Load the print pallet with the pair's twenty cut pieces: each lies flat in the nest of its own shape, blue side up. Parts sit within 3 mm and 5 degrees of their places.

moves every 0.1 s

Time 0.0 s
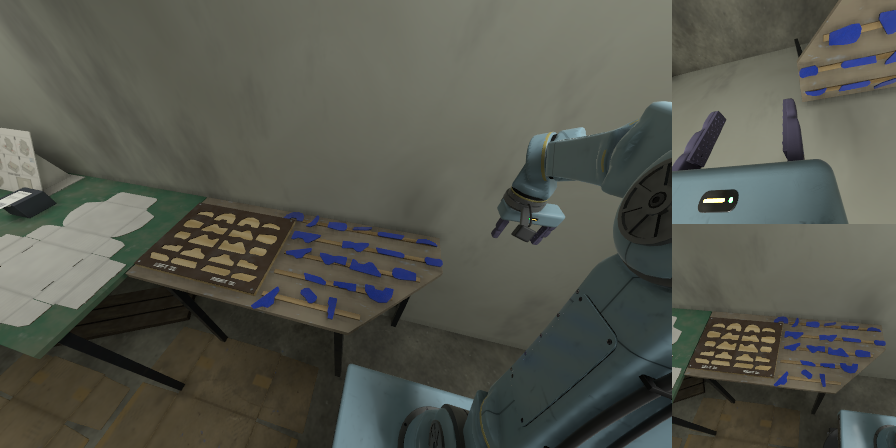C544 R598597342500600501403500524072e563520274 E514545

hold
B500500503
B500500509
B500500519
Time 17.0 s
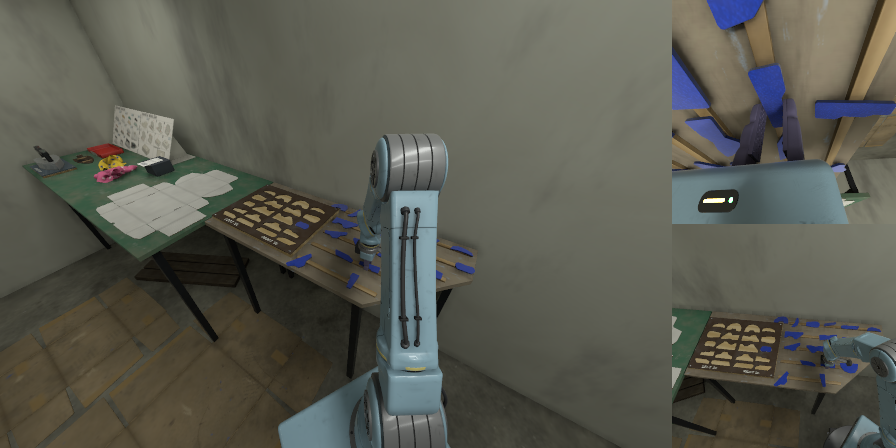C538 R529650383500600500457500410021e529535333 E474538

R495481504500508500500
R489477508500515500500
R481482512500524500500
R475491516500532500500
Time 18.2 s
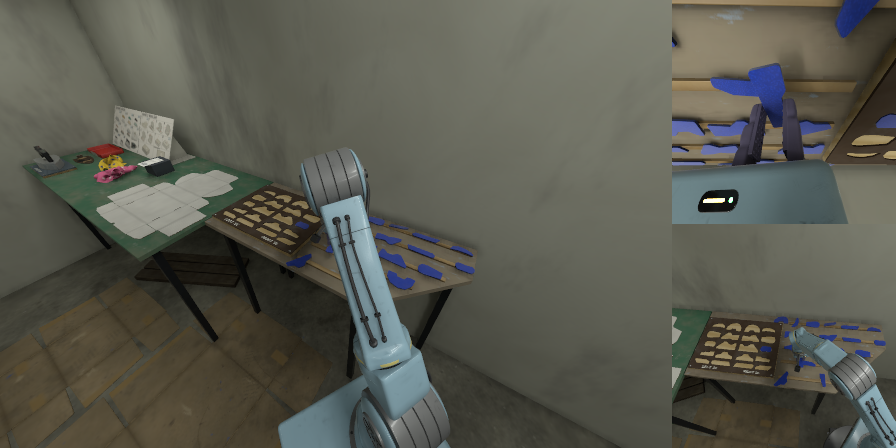C538 R496641405500600500407500538021e501544337 E474538

R469501521500541500500
R469501521500541500500
R469500521500541500500
R469500521500542501500
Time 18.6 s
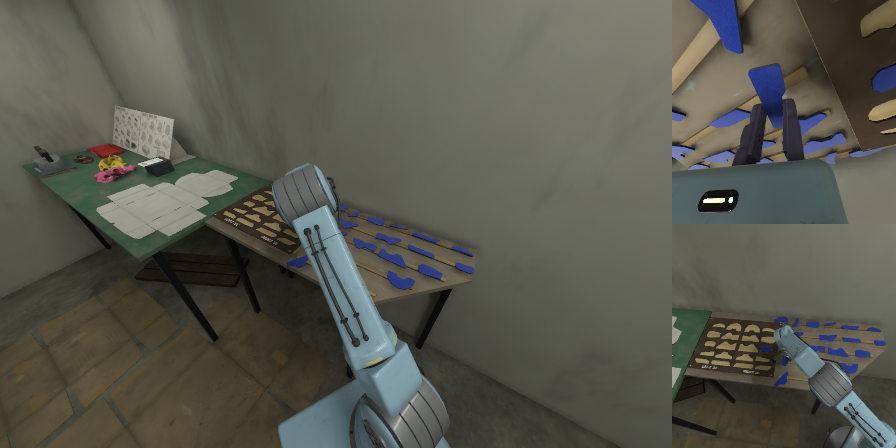C538 R482640414500600500447500585021e488553340 E474538

R468500521500542501500
R469500521500541500500
R469501521500541500500
R470501520500540501500
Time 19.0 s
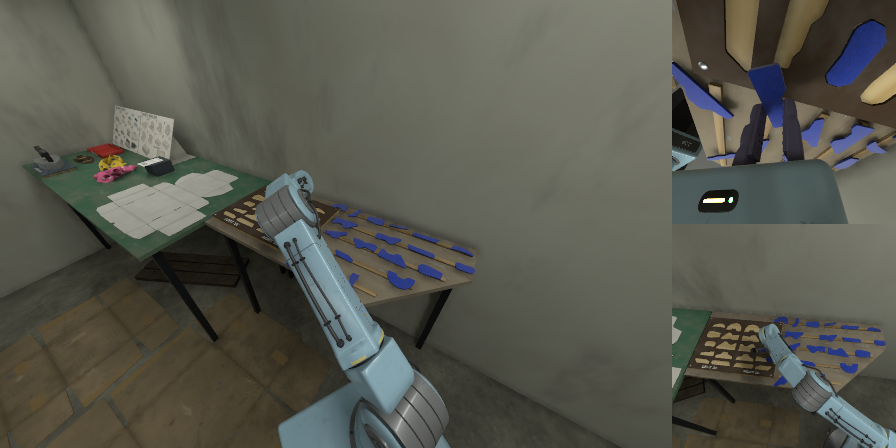C538 R468640423499600500507500600021e477566344 E474538

R472502519500537501500
R476504516501532500500
R483505512501524500500
R489505508500516501500
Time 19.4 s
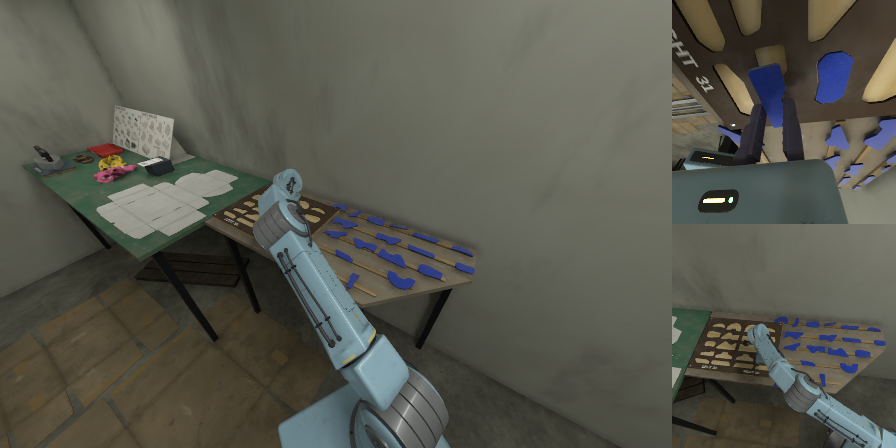C538 R459642429499600501548500588021e472578349 E474538

R495503505500508501500
hold
hold
hold
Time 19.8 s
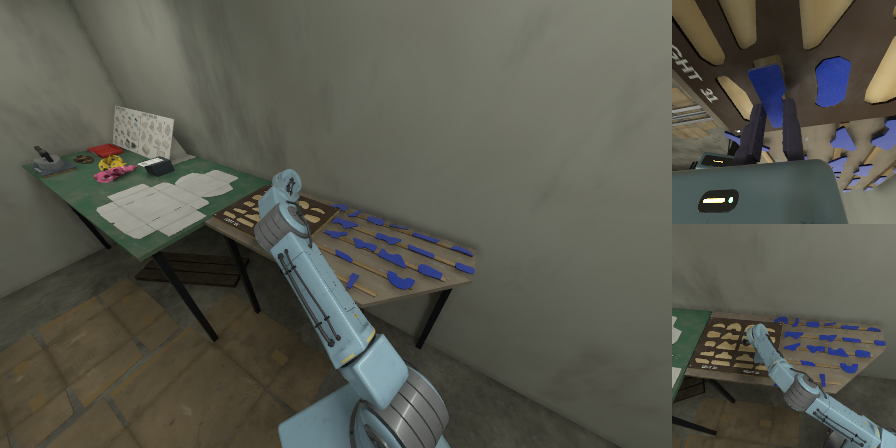C538 R458643430499600501552500585021e472580350 E474538

R501505500
R501509499
R501509499
R500507499
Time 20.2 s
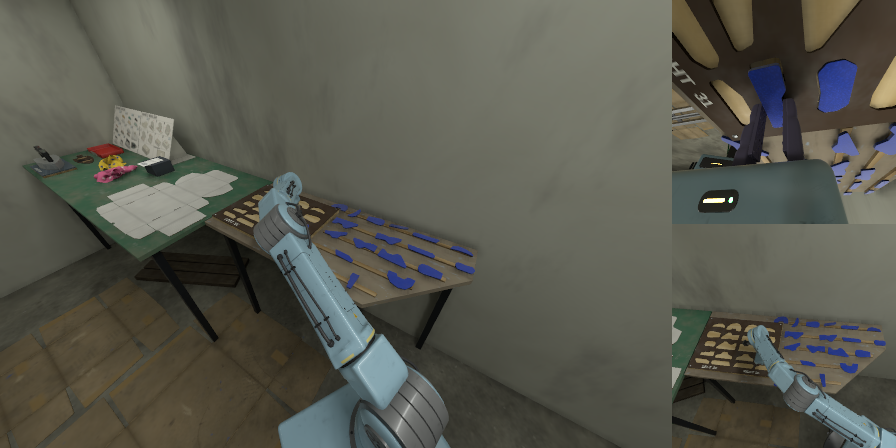C538 R458646429499600501552500586021e471581350 E474538

R500506500
R500505500
R500503499
R500502499
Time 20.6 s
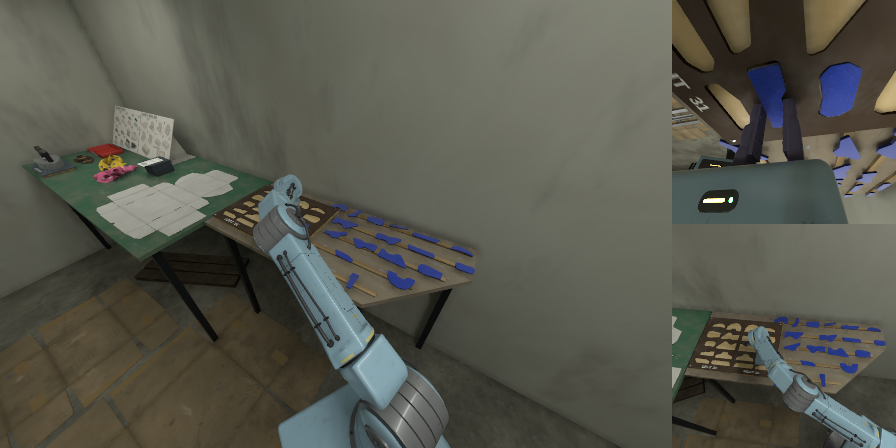C538 R458647429499600501552500586021e471581350 E474538

R500501500
hold
hold
R500501500
hold
R499501500
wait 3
R500501500499501500505
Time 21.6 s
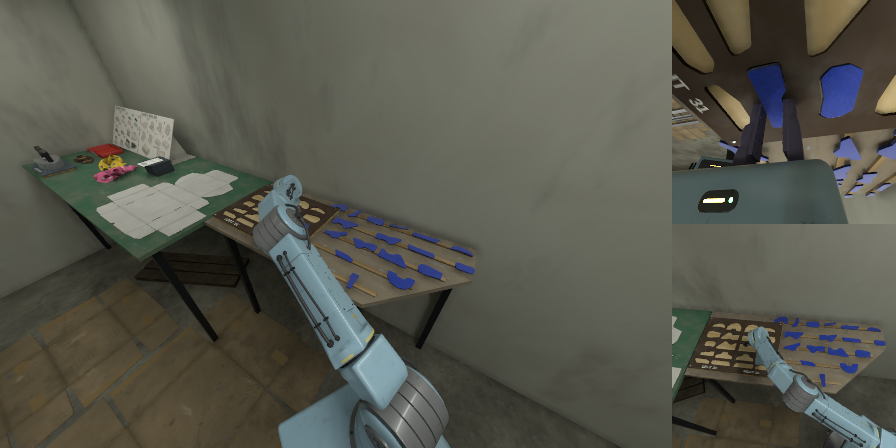C538 R458648429499600501552500586021e471582350 E474538

hold
R500501500500500500500
hold
R500501501
